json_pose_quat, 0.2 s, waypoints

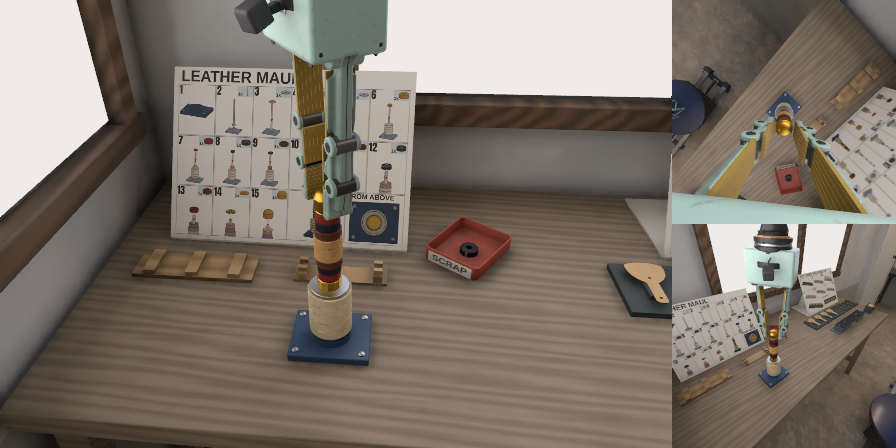R 654 692 247, 0 0 -100, 83 56 0, 40. Camera 113 623 562, 83 9 -56, 10 -100 -2
{"arm": {"position": [0.654, 0.692, 0.247], "rotation": [0.001, 0.471, 0.882, -0.001], "gripper": 0.040}}

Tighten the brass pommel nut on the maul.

{"arm": {"position": [0.654, 0.692, 0.248], "rotation": [0.001, 0.307, 0.952, -0.001]}}
